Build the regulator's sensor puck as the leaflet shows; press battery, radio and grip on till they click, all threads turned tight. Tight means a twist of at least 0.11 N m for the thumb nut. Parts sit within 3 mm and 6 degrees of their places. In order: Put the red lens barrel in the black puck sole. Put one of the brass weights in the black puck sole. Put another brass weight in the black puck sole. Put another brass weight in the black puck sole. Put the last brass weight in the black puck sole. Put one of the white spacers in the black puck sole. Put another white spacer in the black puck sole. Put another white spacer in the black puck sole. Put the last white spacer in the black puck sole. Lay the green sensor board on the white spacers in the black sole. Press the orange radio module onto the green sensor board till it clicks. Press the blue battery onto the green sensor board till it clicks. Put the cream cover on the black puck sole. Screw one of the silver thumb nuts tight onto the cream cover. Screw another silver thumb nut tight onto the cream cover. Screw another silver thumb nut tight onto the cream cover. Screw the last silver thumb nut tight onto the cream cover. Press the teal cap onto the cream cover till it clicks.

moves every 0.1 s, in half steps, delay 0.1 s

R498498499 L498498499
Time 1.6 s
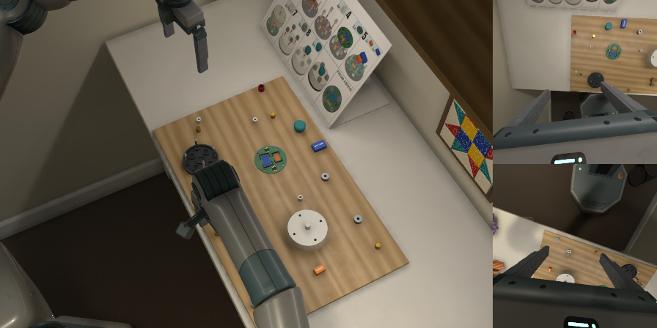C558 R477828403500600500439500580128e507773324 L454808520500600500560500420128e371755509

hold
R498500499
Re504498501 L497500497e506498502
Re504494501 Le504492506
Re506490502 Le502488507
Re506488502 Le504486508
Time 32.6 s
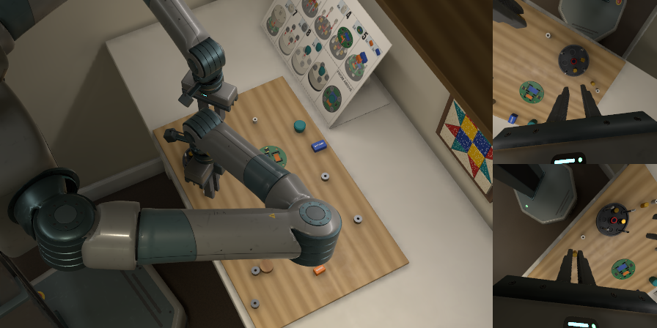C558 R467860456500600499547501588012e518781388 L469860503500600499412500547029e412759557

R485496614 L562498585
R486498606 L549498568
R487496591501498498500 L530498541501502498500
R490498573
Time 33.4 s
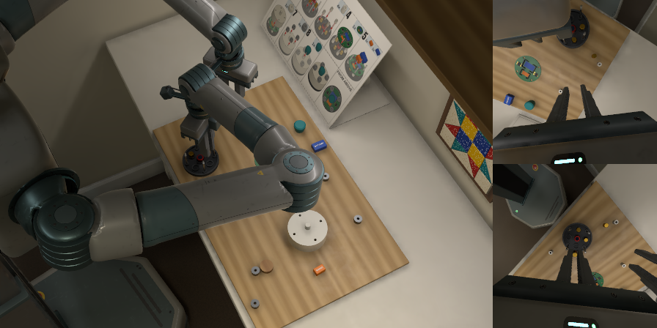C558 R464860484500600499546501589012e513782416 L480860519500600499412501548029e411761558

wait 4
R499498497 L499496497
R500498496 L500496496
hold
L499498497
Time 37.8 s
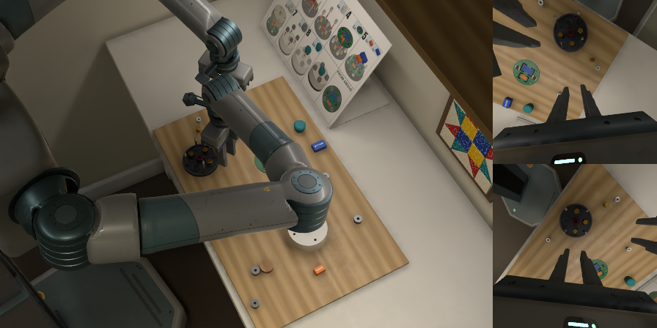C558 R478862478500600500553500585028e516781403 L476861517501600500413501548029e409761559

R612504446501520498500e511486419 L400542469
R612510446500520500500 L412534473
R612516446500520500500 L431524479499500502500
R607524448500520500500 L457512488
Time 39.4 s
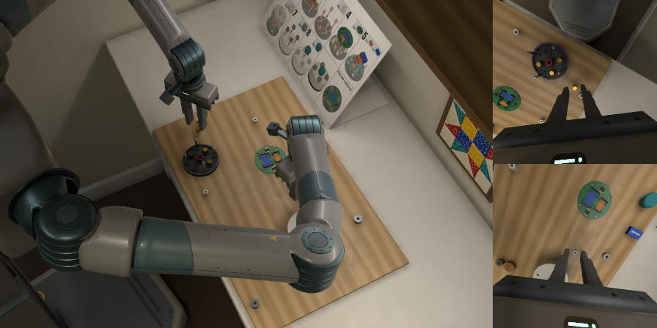C558 R521871458500600500573500568028e518781376 L456870510500600500412500548029e402764565

hold
hold
R497496501 L497498501
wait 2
R499516502 L499516502
R499534502 L499530502
R500542500 L499538502
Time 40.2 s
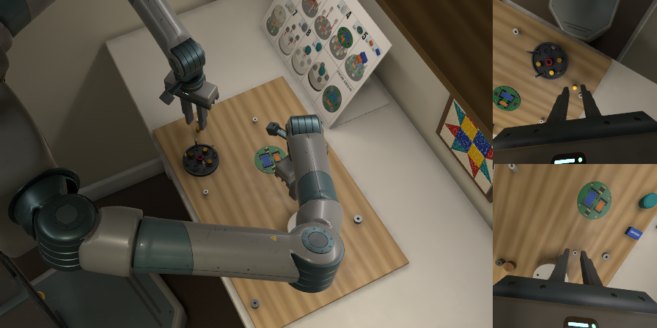C558 R521871458500600500573500568028e518781376 L456870511500600500412500548029e402765565

R500536500 L499530502
R498520499 L497518501
hold
hold
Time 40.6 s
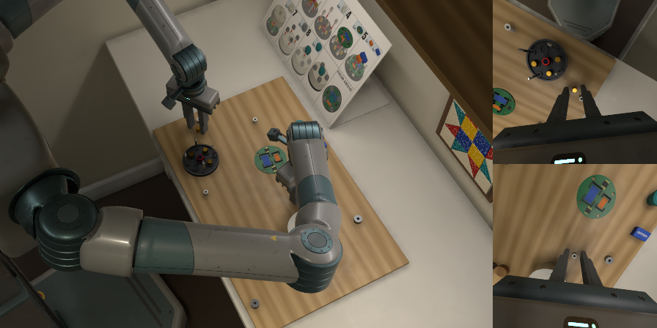C558 R521877458500600500573500568028e517785377 L456876511500600500413500548029e403769564

R497498501500500500482 L498500499500500500481
hold
hold
R498498499 L498498499
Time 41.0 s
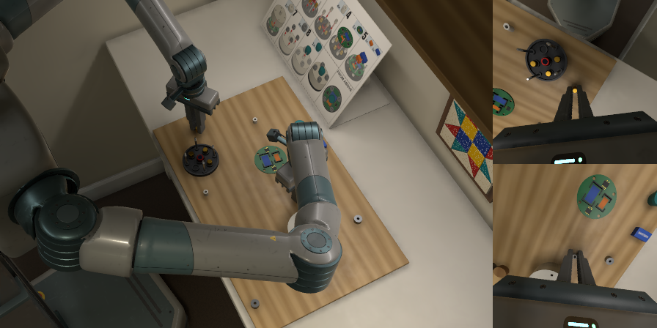C558 R521877458500600500573500568011e517785377 L456876511500600500413500548012e403769564

hold
R498498499500500500497
R498498499500500500507
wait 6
L498484499
L498468499
L498442499
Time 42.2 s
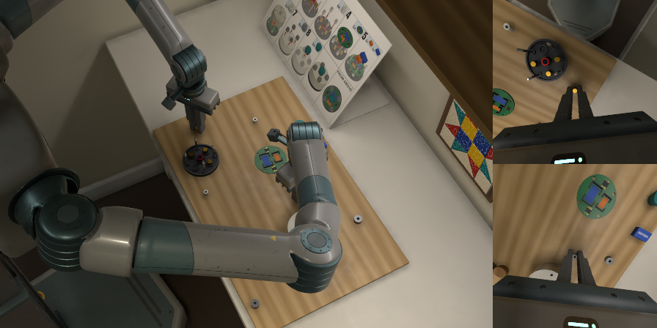C558 R521877458500600500573500568011e517785377 L456876511500600500413500548012e403769564

L497426497
L494424481e507452494
L496434460500498500500e518454485
L495458428
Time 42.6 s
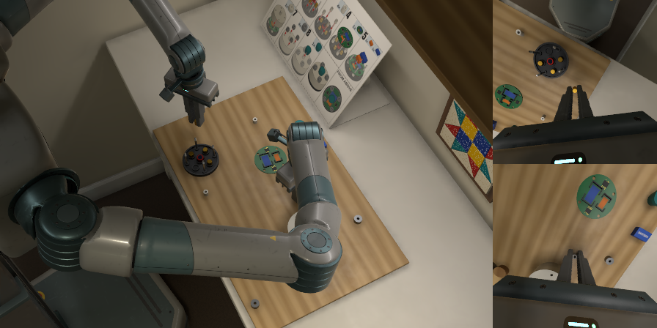C558 R521877458500600500573500568011e517785377 L456866510500600500412500548012e402762565

L494478402500496500500
L494492385502496501500
L493498382500496500500
L494498397500496500500
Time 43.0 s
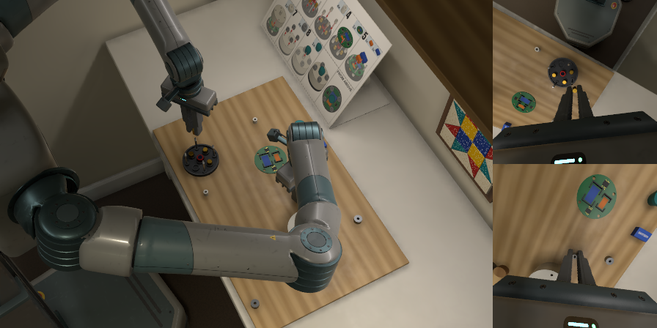C558 R521877458500600500573500568011e517785377 L456861497500600500412500547012e409759559

L493500421
L494498453
L496498477
hold
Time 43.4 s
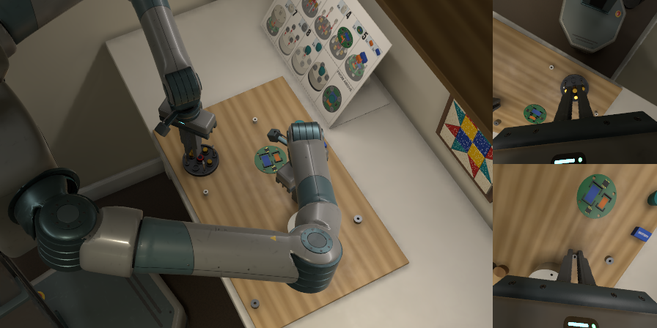C558 R521877458500600500573500568011e517785377 L455861482500600500411500545012e418760551

hold
hold
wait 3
L497508501
L497518501
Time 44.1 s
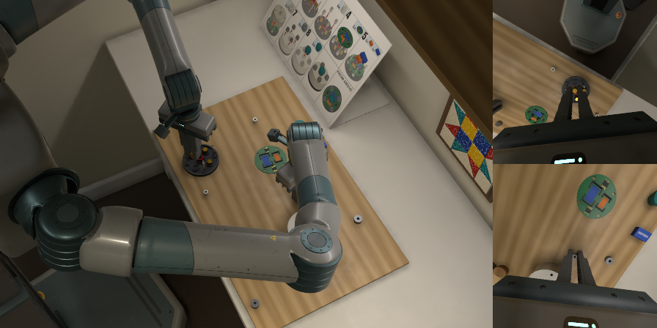C558 R521877458500600500573500568011e517785377 L455861481500600500411500545012e419761550

L497536501
L500548500
L498556499e507536492
Re502498507 L498554499e505536493
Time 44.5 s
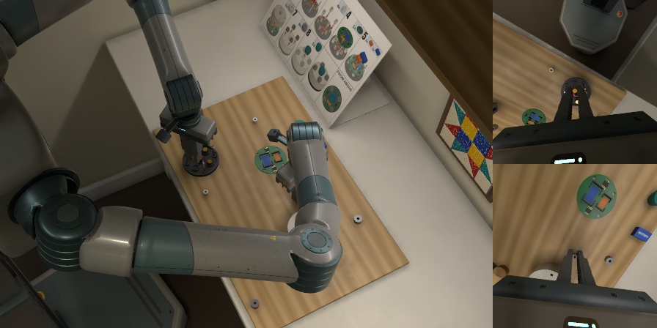C558 R521877458500600500573500568011e517785377 L455867481500600500411500545012e419764550

L497544501
L497532501
L497522501
L498514499
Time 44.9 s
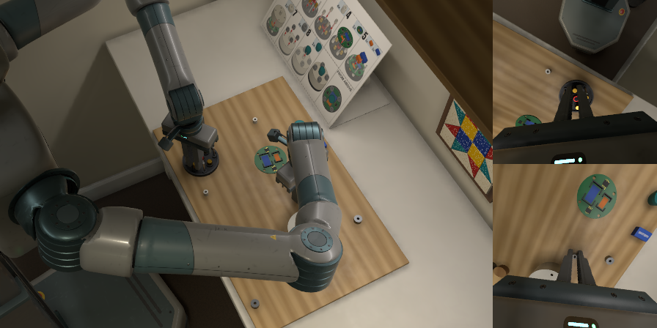C558 R521877458500600500573500568011e518784377 L455874481500600500411500545012e420769549

hold
hold
hold
L497500501500500500506
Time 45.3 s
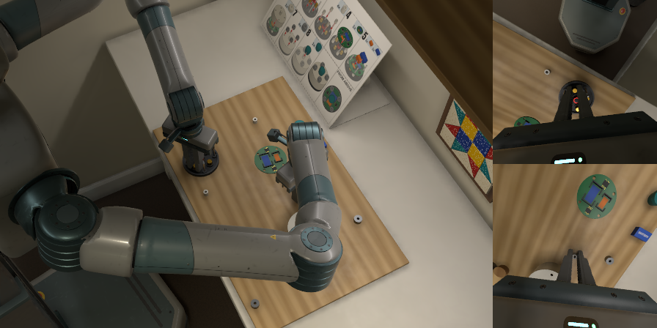C558 R521877458500600500573500568011e518784377 L455875481500600500411500545012e420771549

hold
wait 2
L497496501
L496484500
L497468501
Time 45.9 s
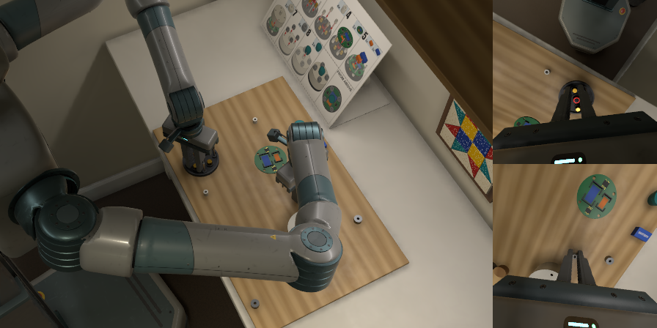C558 R521877458500600500573500568011e518784377 L455875481500600500411500545018e420771549

L498444499
L498428499
L498426499
L497436501
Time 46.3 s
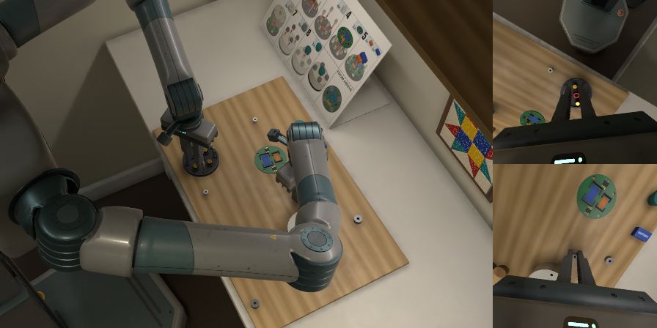C558 R521877458500600500573500568011e518784377 L455867481500600500411500545018e419766550

L500458504
L506478513500502500510
L516492525500506500500e493492506
R496496500 L528496538500510500500e489490511
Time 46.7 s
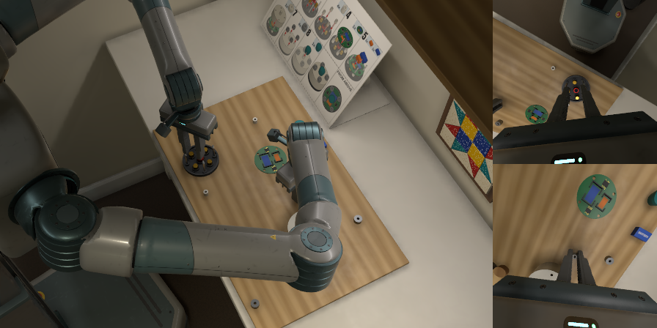C558 R521877458500600500573500568011e518784377 L456860482500600500411500546028e418760551

R496484500 L543498557501514498500
R496466500 L553500569500518500500
R492442504 L563500583500520500500
R484424509500502500500 L570498592500522500500
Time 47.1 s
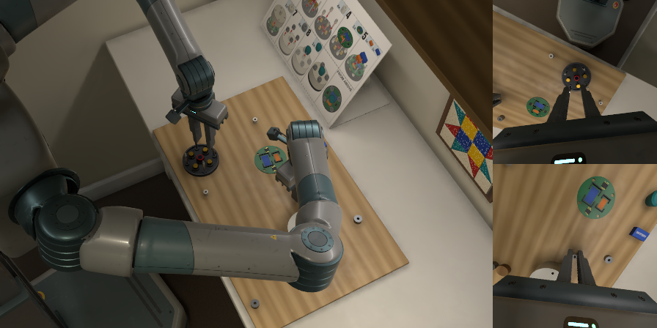C558 R521875458500600500573500568011e518783377 L463860491500600500415500553028e416759553

R468424518500506500500 L572498598501524498500
R452432527500508500500e504480512 L574498598501524498500e490510509
R432456539498512499500e504488542 L572498593501524498500e496510505
R417476550498516499500e501498560 L566498587501522498500e501512496
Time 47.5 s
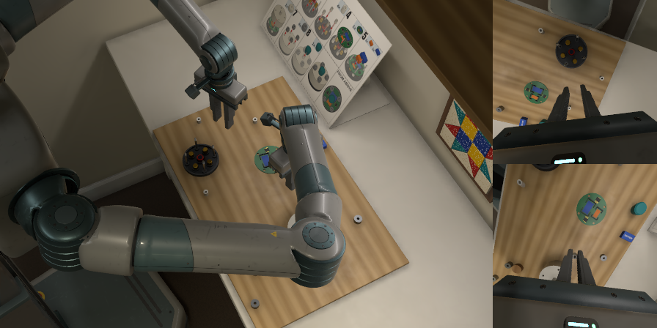C558 R516863461500600501575499566011e519778377 L476860507499600500423499564028e414761555

R401492559497518501500e499506577 L556498574501518498500e504514500
R391498564499520502500 L545498562501516498500e507512494
R384498565500522500500 L531498544
R383498567500522500500 L520498527501508498500
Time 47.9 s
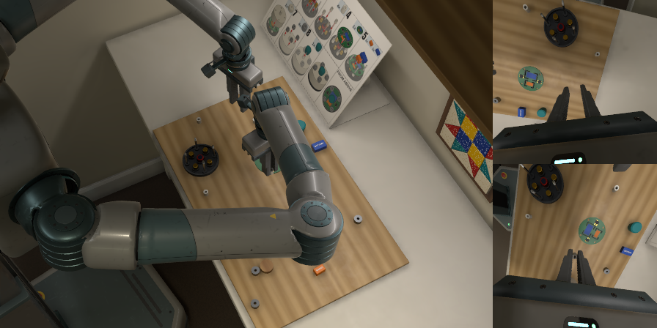C558 R501862471500600500582500558011e518778387 L485860519500600500430500571028e414762555

R383498567500522500500 L508498514
R383498567500522500500
R383498567502522501500 L499498502
R383498567502522501500
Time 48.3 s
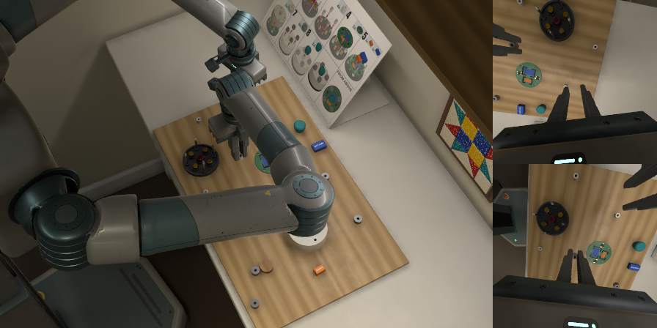C558 R482861481500600499588500547011e516781403 L487860522500600500432500573028e414763555

R389498563502520501500
R397498560500518500500
R413498551500516500500
R429498542500514500500
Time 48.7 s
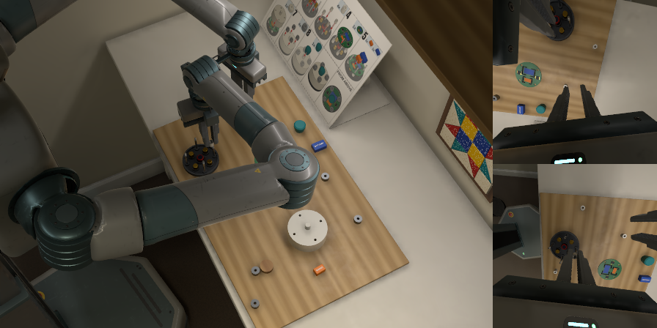C558 R464862492500600500593500536011e510785419 L487860522500600500432500573028e414763555

R449498528
R466498517502506501500
R482498508
hold
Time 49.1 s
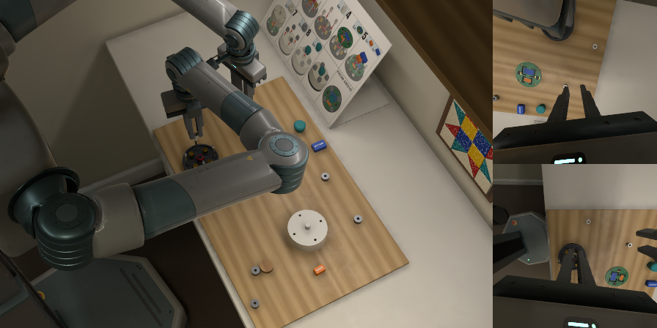C558 R456861497500600500595500531011e506787429 L487860522500600500432500573028e414763555

hold
hold
hold
hold
R499500497
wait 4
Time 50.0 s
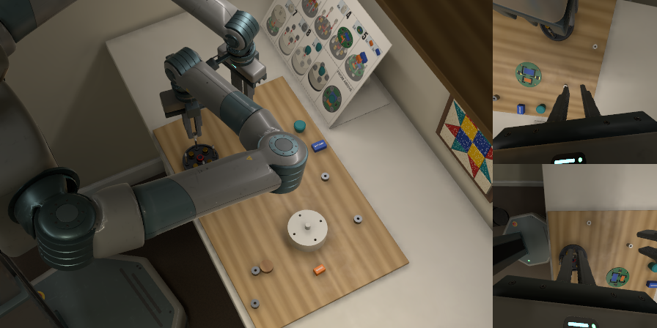C558 R455862497500600500595500531011e506787429 L487860522500600500432500573028e414763555

hold
R498504499498502499500
R498510499
R498522499
R498530499e495514502
R498538499e496516500
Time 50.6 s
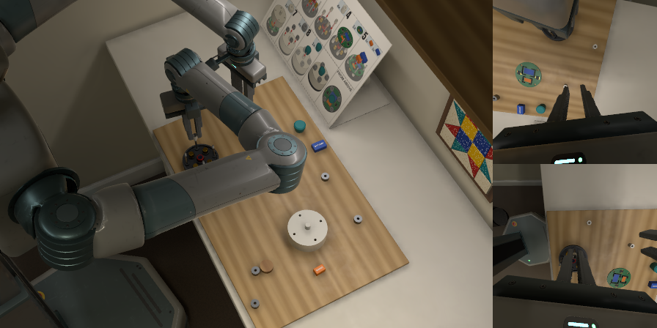C558 R455864497500600499595500530011e505788430 L487860522500600500432500573028e414763555

R499544497
R499546497
R499542497
R498532499
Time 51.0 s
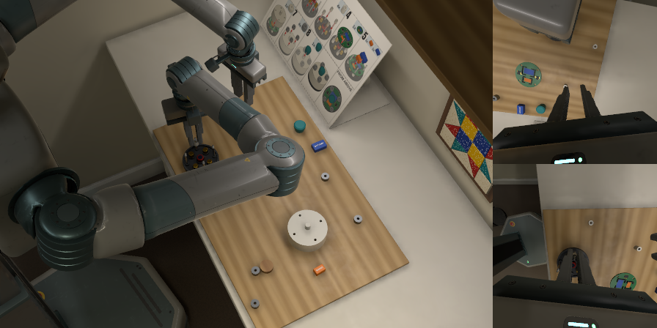C558 R455871497500600499595500530011e504791430 L487860522500600500432500573028e414763555

R500520500
R500510500
hold
hold
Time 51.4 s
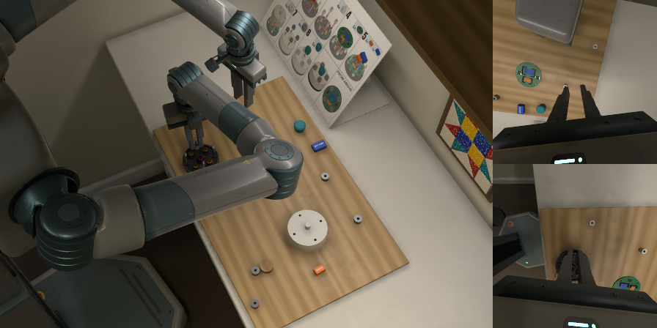C558 R455875497500600499595500530011e503794429 L487860522500600500432500573028e414763555

hold
R499500497500500500510
R499500497500500500505
hold
hold
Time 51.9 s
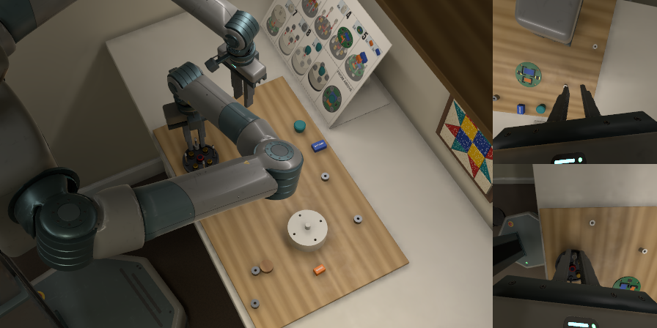C558 R455875497500600499595500530016e503794429 L487860522500600500432500573028e414763555

R498490499 L501502496
R498480499 L507512492
R498462499 L514526484
R498446499 L524542475
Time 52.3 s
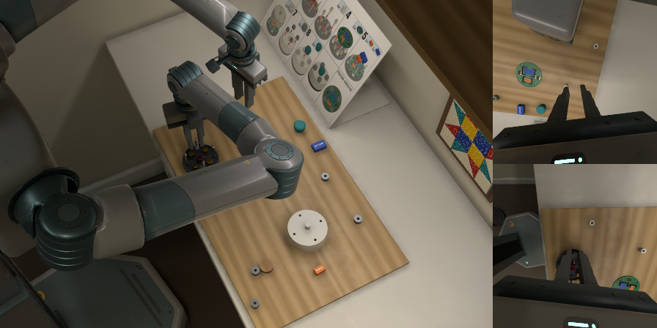C558 R455874497500600500595500530016e504794429 L488861521500600500432500573028e415763555

R498438499 L529548473
R499440497 L527546474500500500500
R501456485 L518534481
R505474463500498500500
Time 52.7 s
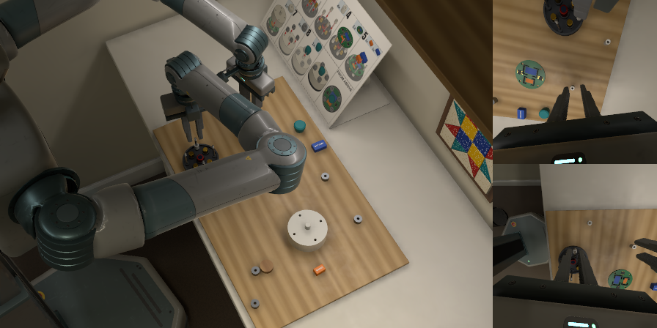C558 R455864497500600500595500530016e505789430 L492869518500600500432500573028e419769550

R511488430500498500511
R518496396 L501498498
R525498371500498500500
R525500358
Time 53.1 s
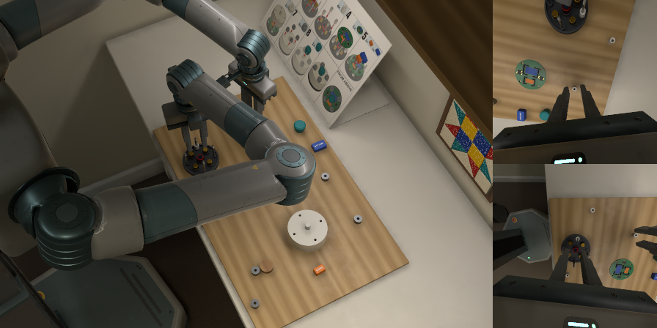C558 R458862486500600500595500531027e509787422 L493871517500600500432500573028e420771548

R524498368
R518498389498498499500
R512506423e513498430
R505522457e506504462
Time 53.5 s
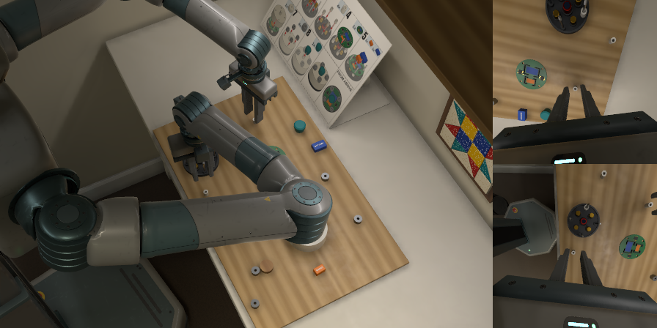C558 R462862465500600501595500532027e515787402 L494870517500600500432500573028e420771548

R502538484
R500546496
R500540500
hold
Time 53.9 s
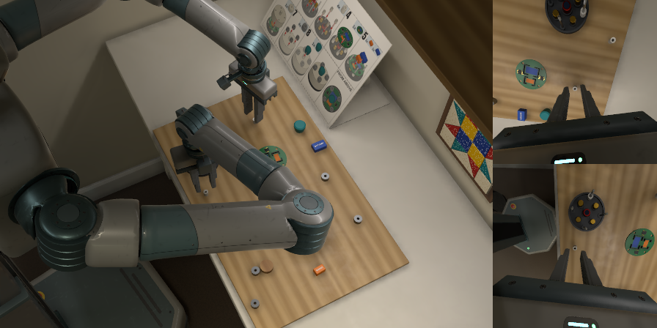C558 R463868461500600500595500532027e516789397 L493871517500600500432500573028e420771548

R498510499
hold
hold
hold
hold
